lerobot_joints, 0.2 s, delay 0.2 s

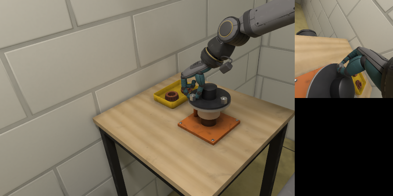R joints -30 1 -27 117 30 31 -46, 475 85 126, 0 0 -100, 88 48 0, 4, tips 12 27 104, 13 51 105, 6 36 58. Torso joints 447. Base. Camera 67 562 504, 69 -52 -51, -65 -75 -12
{"j1.pos": -30.3, "j2.pos": 1.0, "j3.pos": -26.6, "j4.pos": 116.9, "j5.pos": 29.7, "j6.pos": 31.4, "j7.pos": -45.9, "grip.pos": 5, "thumb_x.pos": 11.9, "thumb_y.pos": 26.8, "thumb_z.pos": 104.4, "index_x.pos": 12.9, "index_y.pos": 50.9, "index_z.pos": 105.4, "middle_x.pos": 5.8, "middle_y.pos": 36.4, "middle_z.pos": 57.6, "t1.pos": 446.9, "forward.pos": 0.0, "left.pos": 0.0, "turn_left.pos": 0.0}

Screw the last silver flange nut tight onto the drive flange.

{"j1.pos": -32.3, "j2.pos": -1.7, "j3.pos": -22.2, "j4.pos": 119.6, "j5.pos": -1.1, "j6.pos": 25.4, "j7.pos": 0.6, "grip.pos": 0, "thumb_x.pos": 15.0, "thumb_y.pos": 44.3, "thumb_z.pos": 98.4, "index_x.pos": 15.8, "index_y.pos": 33.6, "index_z.pos": 98.7, "middle_x.pos": 5.8, "middle_y.pos": 36.4, "middle_z.pos": 54.2, "t1.pos": 447.0, "forward.pos": 0.0, "left.pos": 0.1, "turn_left.pos": 0.0}
